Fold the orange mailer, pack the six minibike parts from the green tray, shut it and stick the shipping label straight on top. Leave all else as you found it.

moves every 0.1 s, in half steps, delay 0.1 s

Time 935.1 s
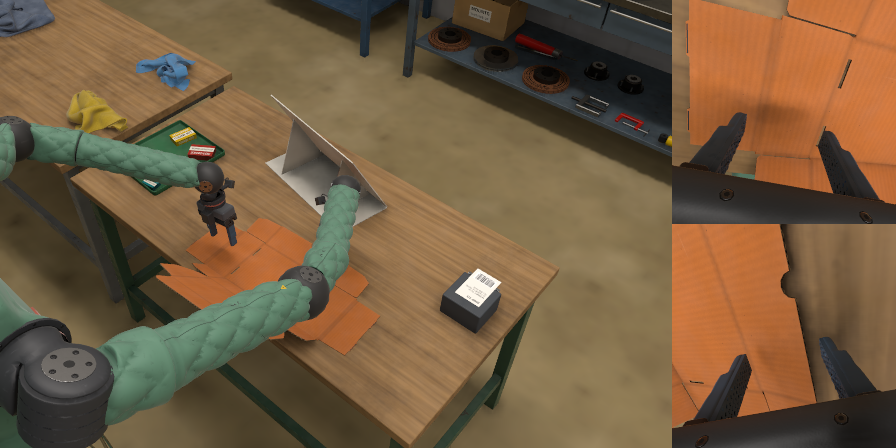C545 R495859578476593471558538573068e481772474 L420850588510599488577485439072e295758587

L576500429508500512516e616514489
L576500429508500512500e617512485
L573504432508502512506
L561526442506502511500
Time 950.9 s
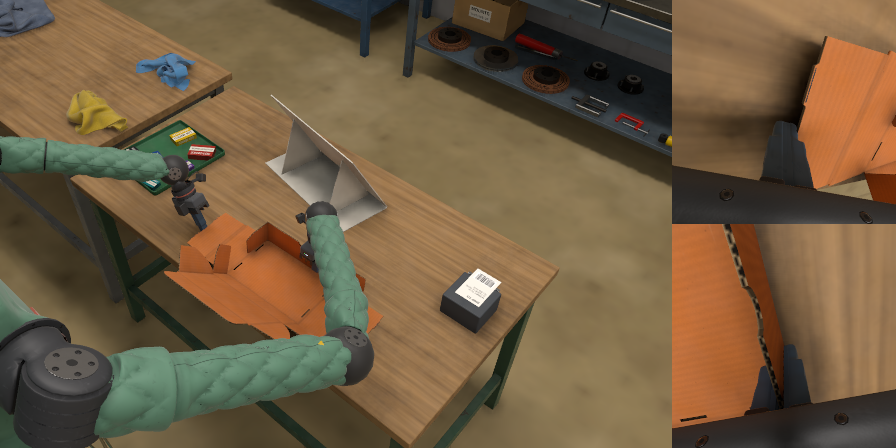C545 R488859566493600505562501579003e504779439 L404858604535590473571456445000e270765582

R487506505495500493500 L551460459495500493500
R490506502494498495500 L551474459e543508507
R496506499494500495500 L538498467e544512505
R498508496 L525522479501500501500e541518502
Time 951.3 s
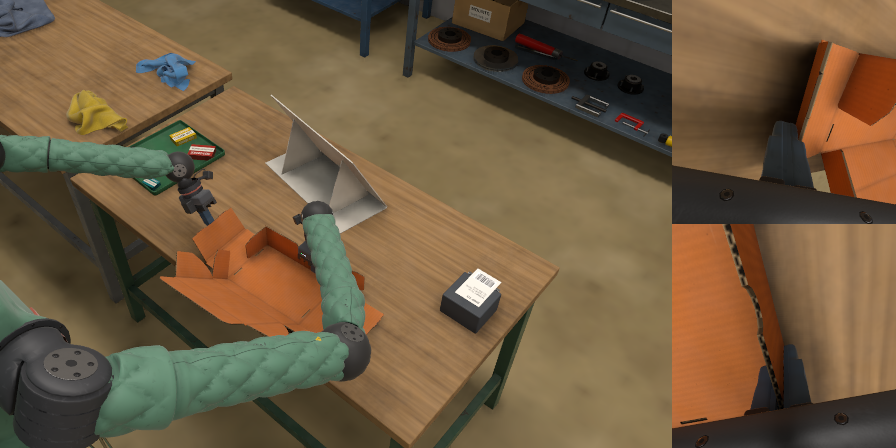C545 R487861567497600502561501579003e502779442 L412851597539587470569451446000e273765583

R497506497 L516538485
L509536490502500504500
L507508490503500508500
L509476490503500514500
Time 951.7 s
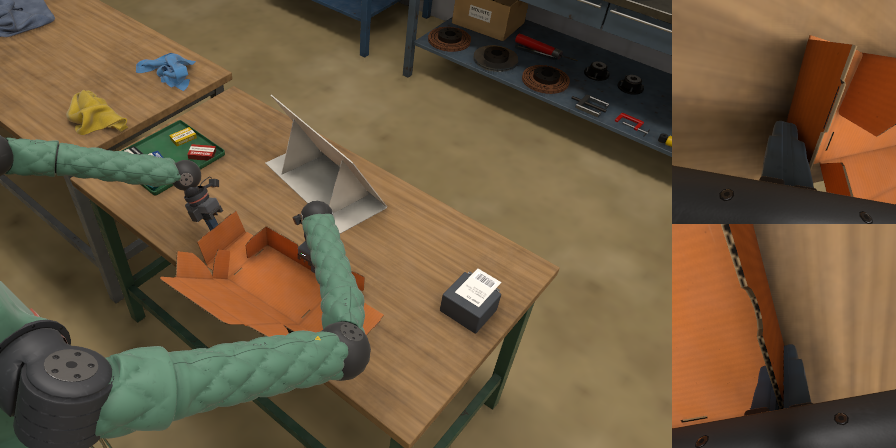C545 R487861567497600501561501579003e502779442 L416857595537588471570453446000e278767583

L515452487504500520500
L523438481503502524500
L534434472503502527500
L542438465501502528500e596466517
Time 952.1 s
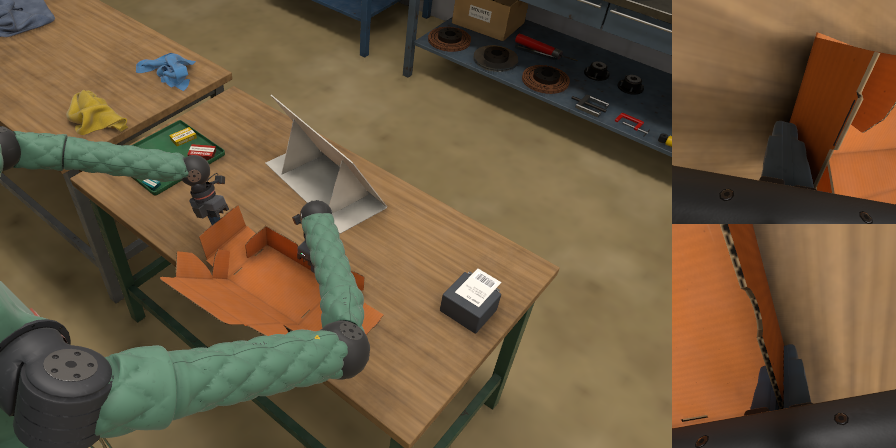C545 R487861567498600500561501579003e502779443 L418851593528592473574462445000e284762585

L549446461501502528500
L555454458501504528510
L555468455501504528500
L553476456501504525532
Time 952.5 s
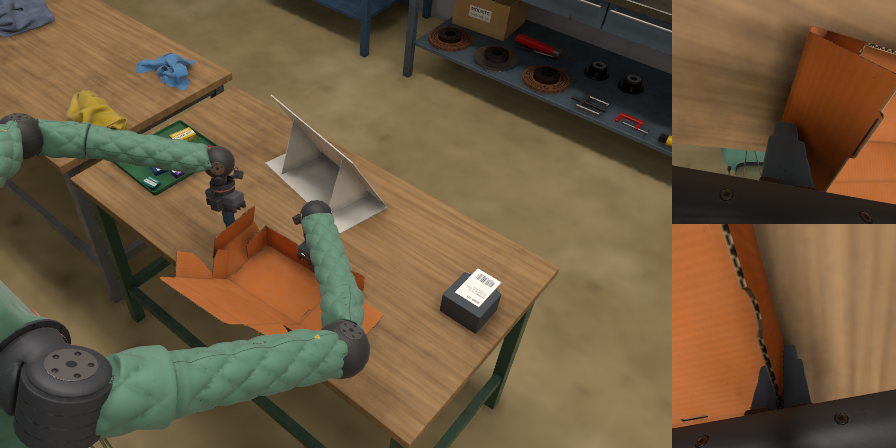C545 R487861567498600500561501579003e501779443 L428839585506596473579479443000e301756588

L538488470505504521500
L523498481506504517528
L508508491506504514500
L503512494506504508500e542504492
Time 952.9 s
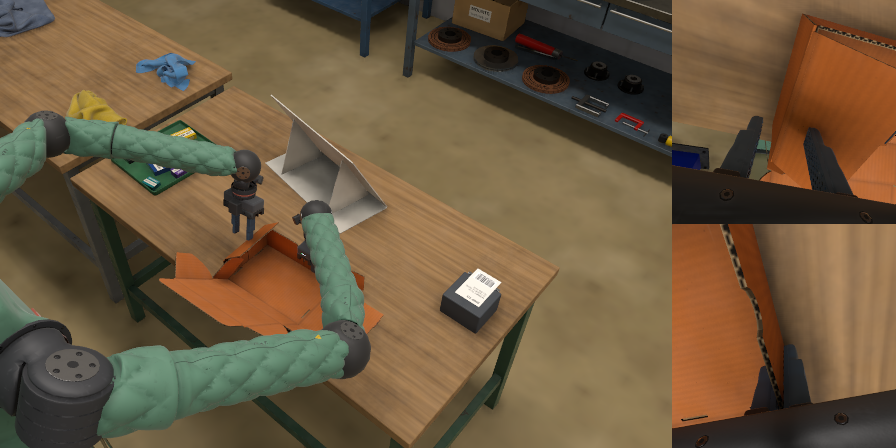C545 R487861567498600500561501579003e501779443 L436837579490597476580494440052e318754587

L500510497e529504494
hold
hold
hold
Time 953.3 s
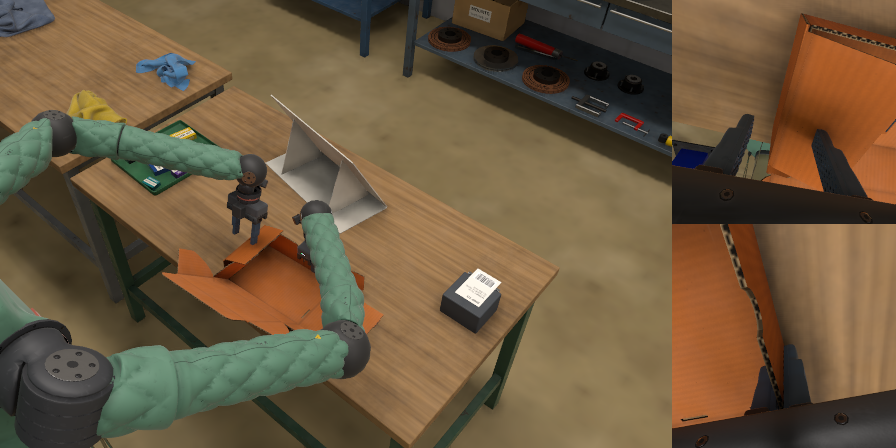C545 R487861567498600500561501579003e501779443 L437839578486597479579498439058e321753587

R500502497
R503498497500500500527
hold
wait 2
R500490497
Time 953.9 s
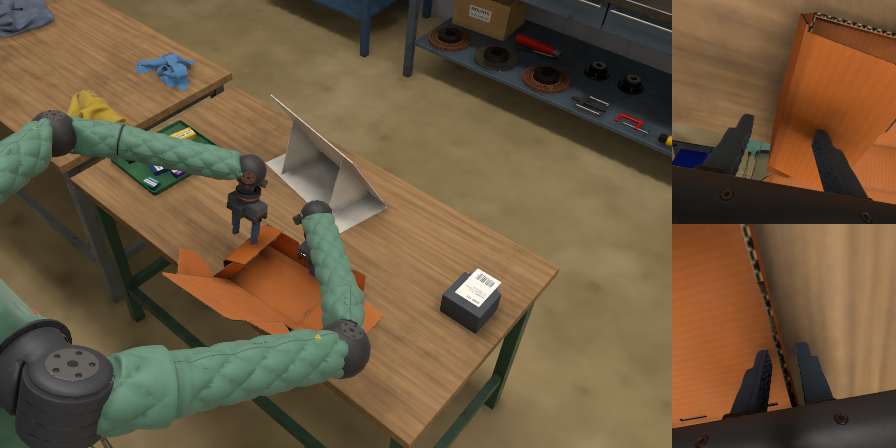C545 R488861567498600500561501579030e501779443 L437839578486597478579497439058e321753587

R499464499e499486513
R499432499e508472512
R497404494e515464508
R488394486501502501497e518464498
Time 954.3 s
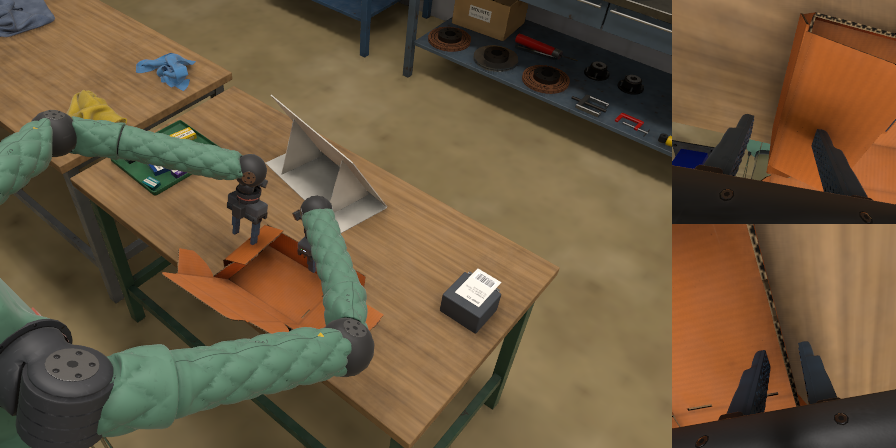C545 R488855567498600500561501579030e504775442 L437839578486597478579497439058e321753587

R466404466503508503500
R445426444503516503500
R430440431504520504497
R427448428503522506494 L496500499500500503500
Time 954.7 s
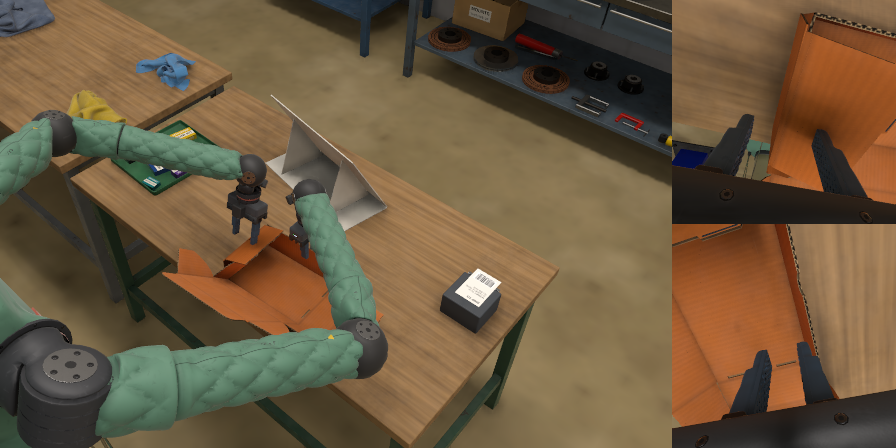C545 R481836561498600502566500575027e510769435 L437839578486597478579497439058e321753587

R427450428503522506500 L497500497493500507500
R424450426504522504497e514502461 L499500499486500512500
R426452427504522504500 L501500499485500513500
R426452427504522504497 L501500499485498513500
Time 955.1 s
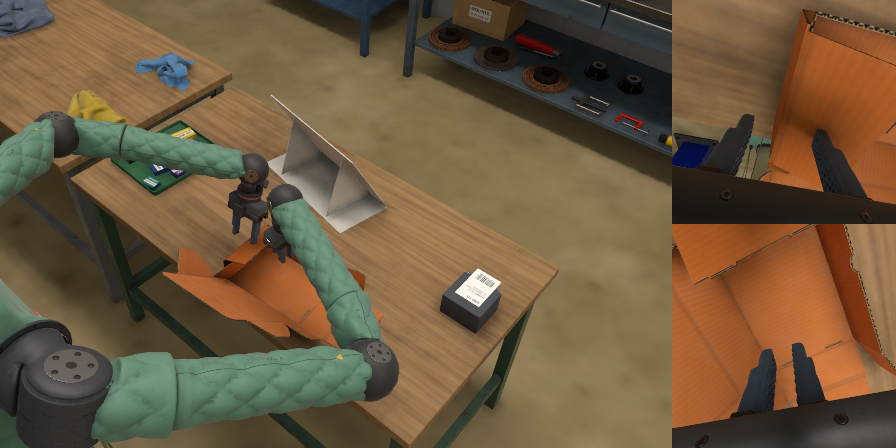C545 R466825546496600506577499564018e514770424 L437838578483595474579498439058e323754586

R425452428503520506500 L500500500491498510500
R426450430503520506497 L497502500
R426450427504522504500
R426452427504522504500e503502481
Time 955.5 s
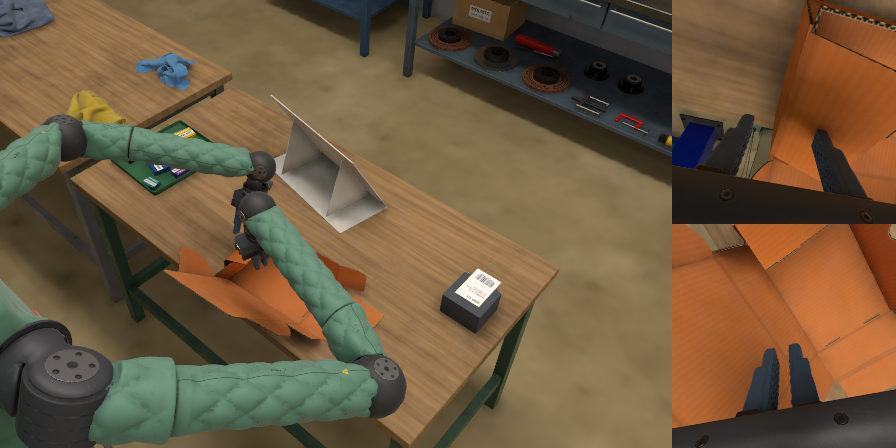C545 R453816533495599510585499553012e517770416 L437838578477591466580498439058e327755585

R425454428503522506500
R423454427503522506496
R422458426504522504500
R422460426504522504495
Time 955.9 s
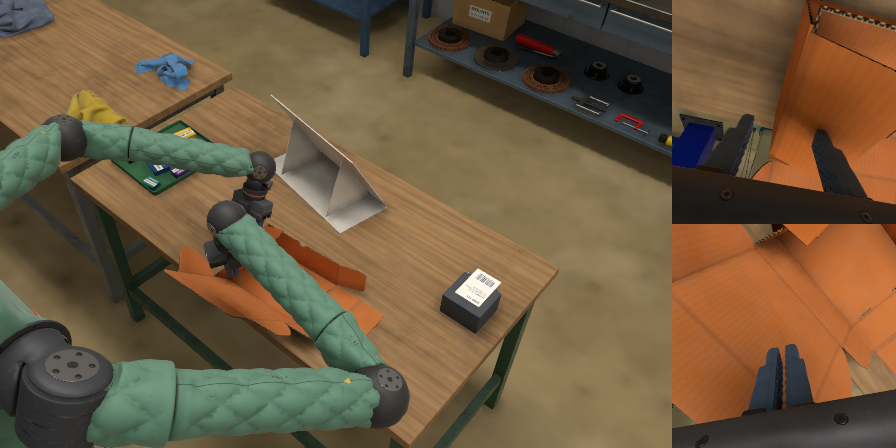C545 R438806518494599515592500539005e518771411 L437838578477591466580498440058e327755585

R422466426504522504500
R423474424504520504500
R432492432503518503500
R445512444504514501500
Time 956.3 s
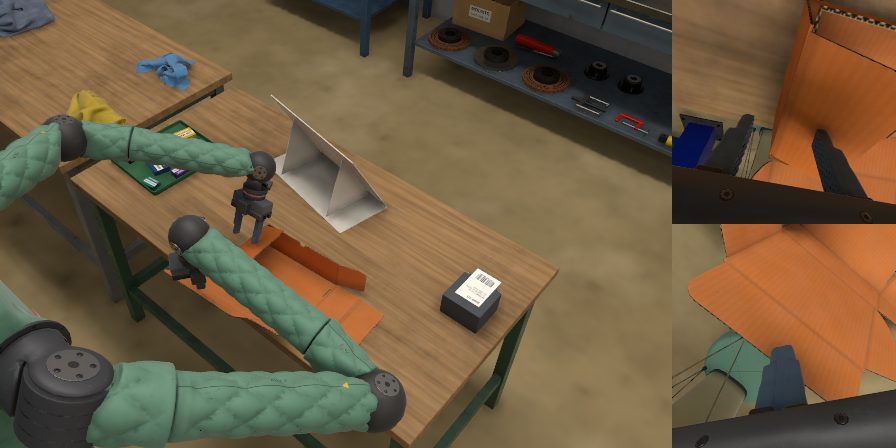C545 R420798500494598521598501521000e516774412 L437838578477591466580498440058e327755585

R464542465506508500500e487532485
R485564487507502495500e492530473
R509568514508500494500e494524471
R526556534510500492500e499514475
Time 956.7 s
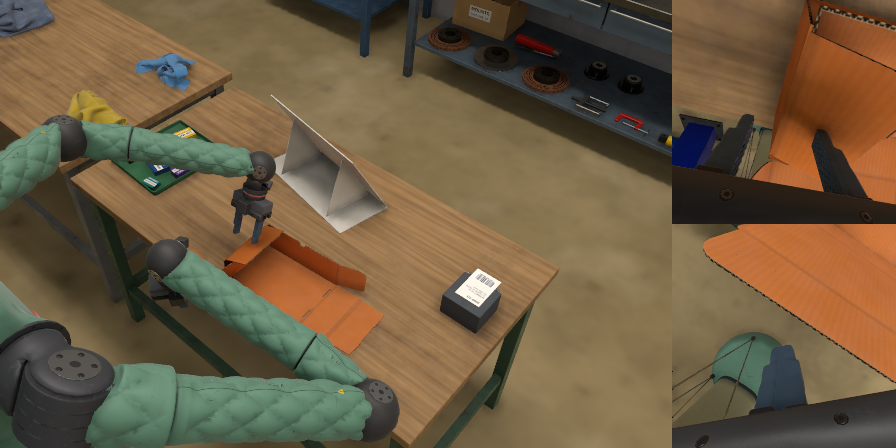C545 R412806492497597525599500515000e514781409 L437838578477591466580498440058e327755585

R533522544508500494500
R536486546
R538456551
R541444556
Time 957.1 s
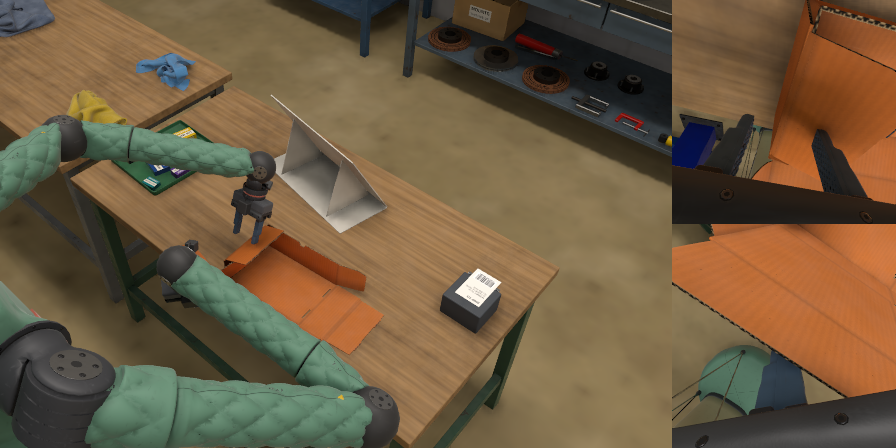C545 R419811501500596530599495515000e514781407 L437838578477591466580498440058e327755585

R544442559
R545446560
R548454566
R550460567
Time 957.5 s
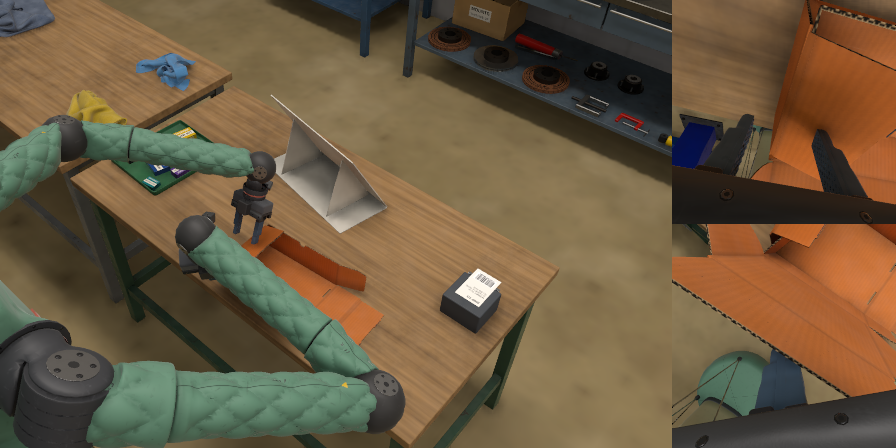C545 R428800513500596529599495515000e516774412 L437838578477591466580498440058e327755585

R550466567e504472525
R551466568e503468530
R553474570
R554482571
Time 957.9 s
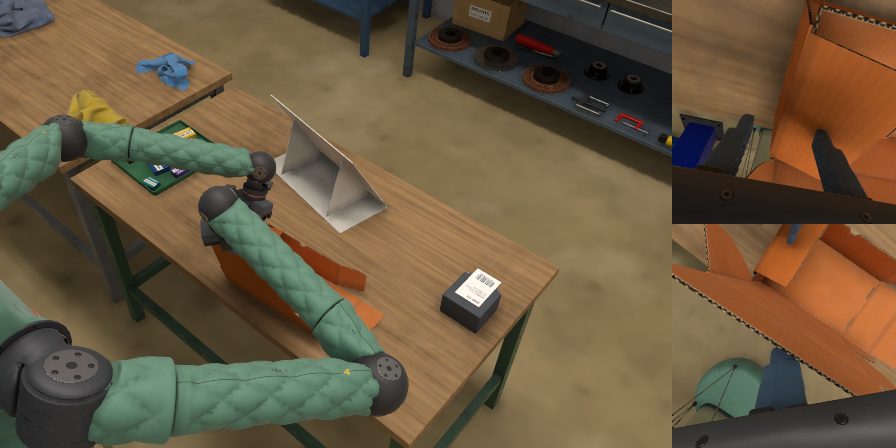C545 R440793528500596529599495515000e517767418 L437839578477591466580498440058e327755585

R556492572
R554494574
R548496566
R541496553
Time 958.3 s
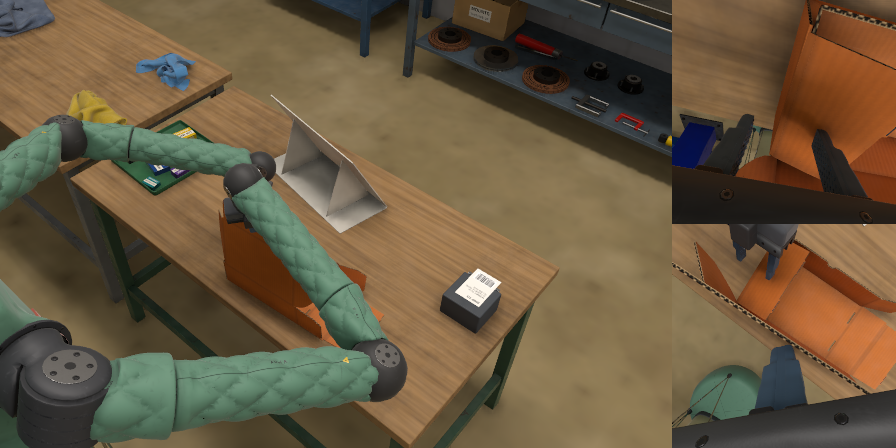C545 R451791543500596529599495515000e517765423 L437839578477591467580498440058e327755585

R523498532
R506496511
hold
hold
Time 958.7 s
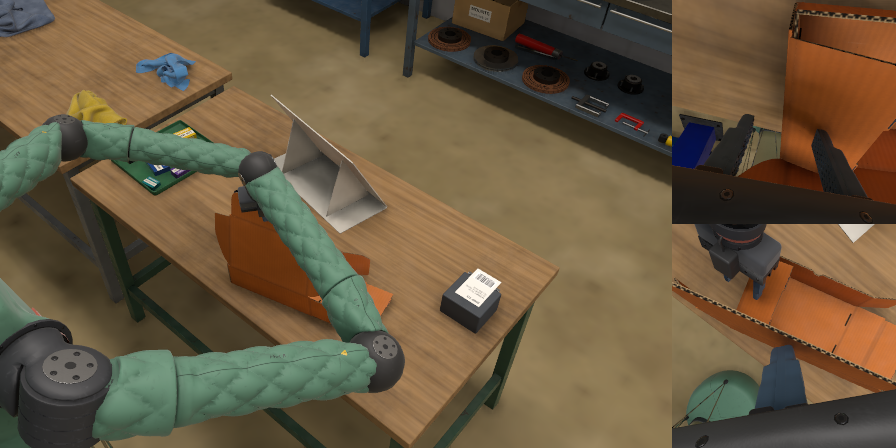C545 R457791551500596529599495515000e516764426 L437839578477591467580498440058e327755585

hold
R499498499
L499498499500500500516
L501506496501492501500
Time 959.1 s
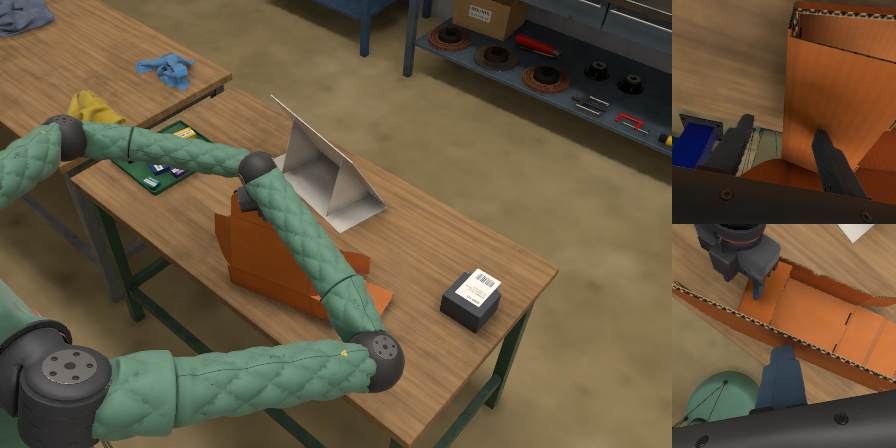C545 R457791551500596530599495515000e516764426 L437839578477591467580498440058e327755585

L504514490501476501500
L508526485501472501500
L509536490501480501488e525524488
L510542492501490501500
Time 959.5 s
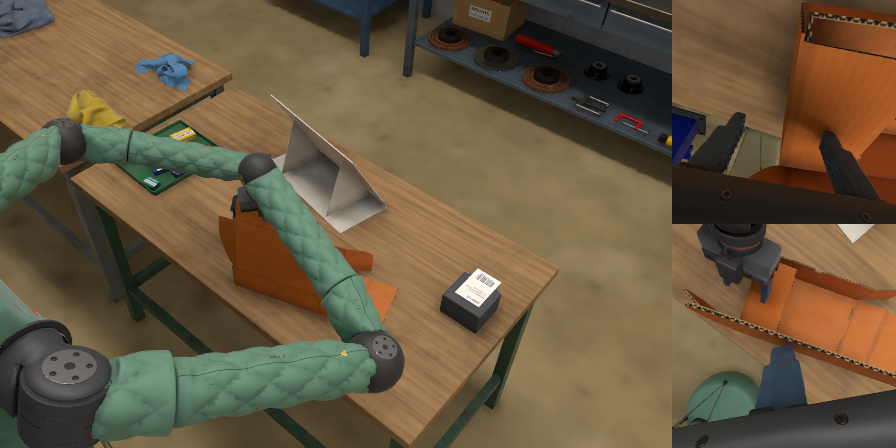C545 R457791551500596530599495515000e516764426 L438842577481591464588499452073e326757585

L508548494501496501473
L501552496501500501500
L492550500501500501485
L486542503
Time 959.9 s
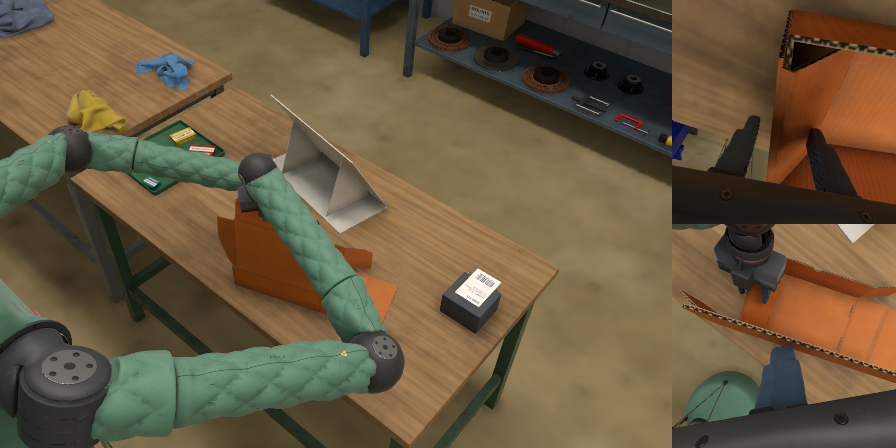C545 R457791551500596530599495515000e516764426 L440851576482591464589500454047e329762583

L485534505
L486526503
hold
L496504499
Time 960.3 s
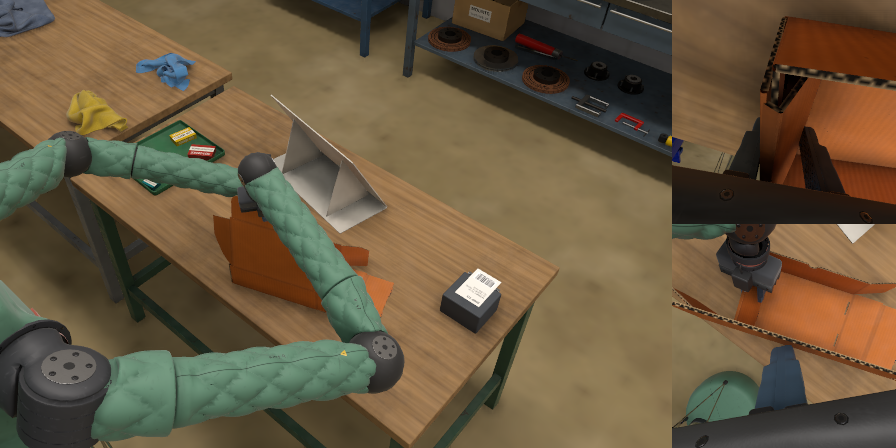C545 R457791551500596530599495515000e516764426 L438857577482591464589499454033e328765582

L499502499501500501490
L499500499501502501474
hold
hold
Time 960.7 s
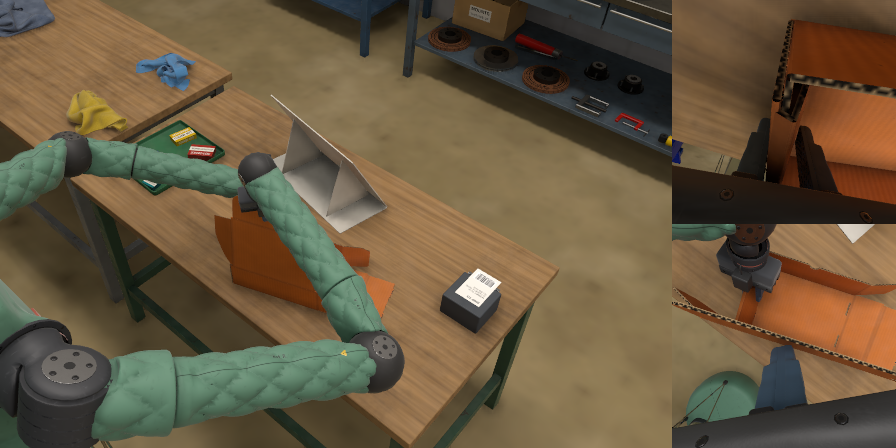C545 R457791551500596530599495515000e516764426 L438858577482592464589500454015e328765582

hold
hold
L497496497501500501497
L497498497501500501497
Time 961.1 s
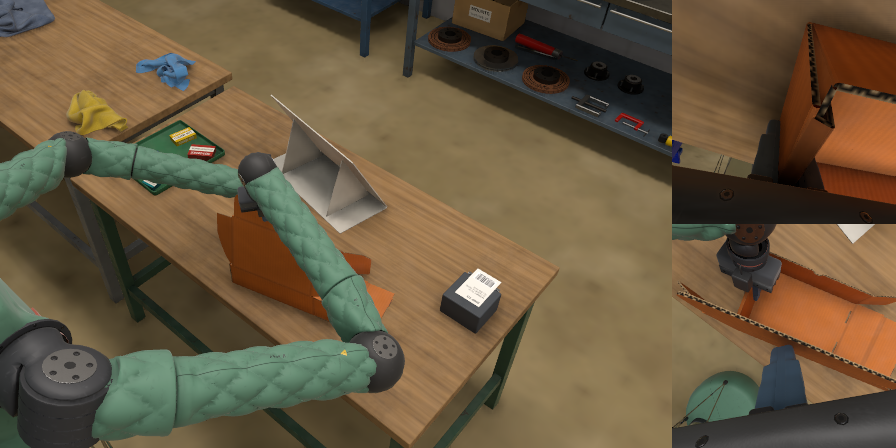C545 R457791551500596530599495515000e516764426 L438858577482592464589499455009e328765582

L497502500501502501497
L497510500501502501497
L496516499
L494520500e522512490
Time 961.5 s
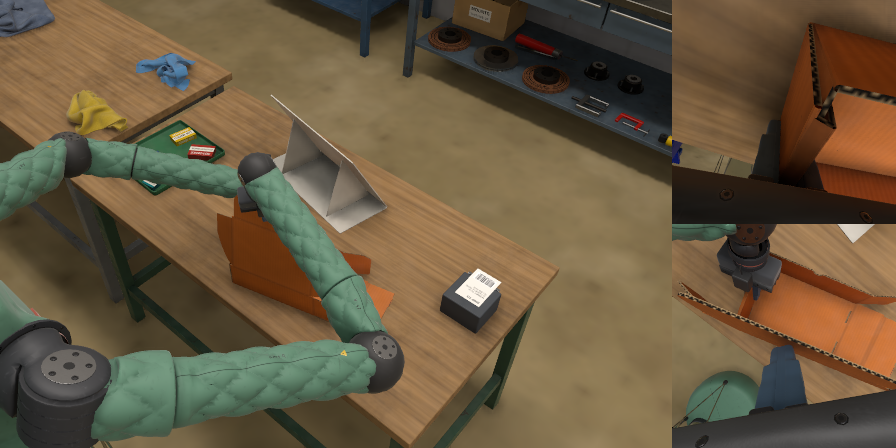C545 R457791551500596530599495515000e516764426 L438858577482592465589500455009e328766582

L494526500
L492532500499502501504
L492536500
L492538500
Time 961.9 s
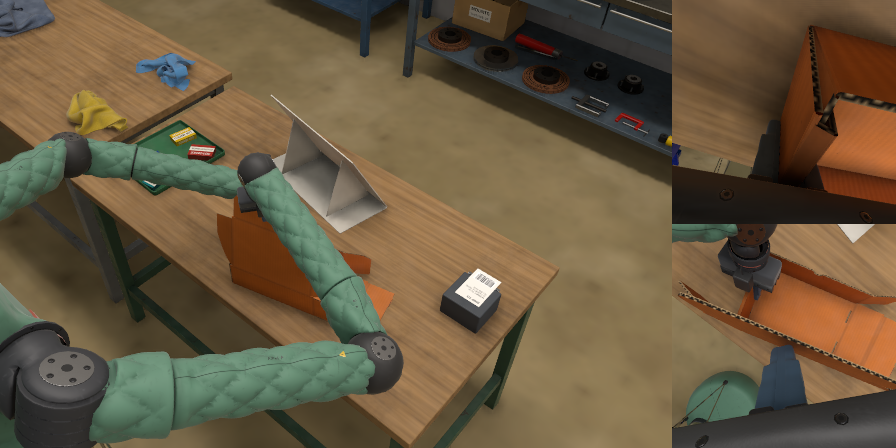C545 R457791551500595530599495515000e516764426 L438859577482592465589500455009e329765582

hold
L489532498
hold
hold
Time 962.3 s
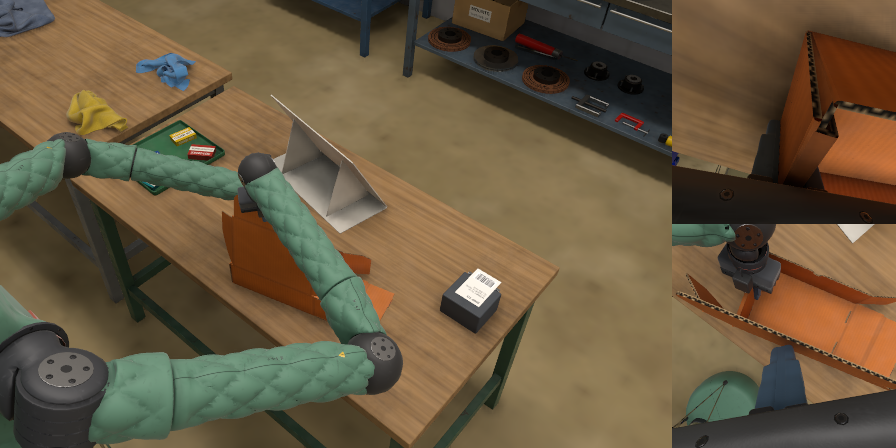C545 R457791551500595530599495515000e516764426 L438861578484593468589500454009e329766582

hold
hold
hold
hold
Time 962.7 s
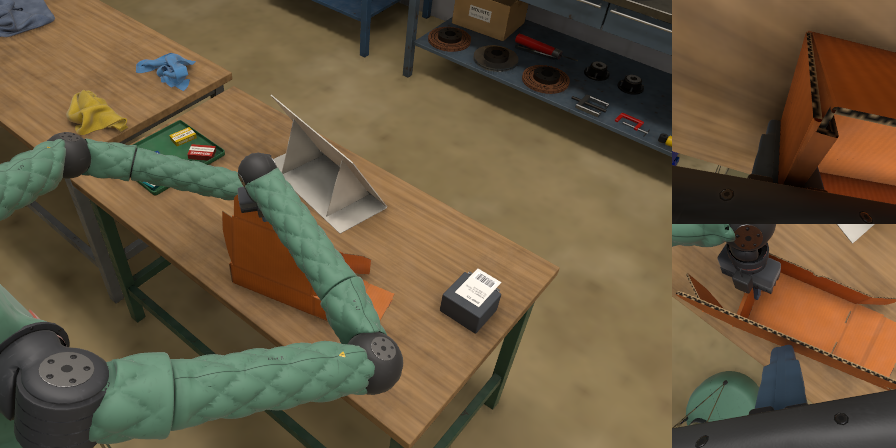C545 R457791551500595530599495515000e516764426 L438861578484593468589500454009e329766582

hold
hold
R507494471 L491522495492500506492
R517494440500500500510 L493518496493500505500
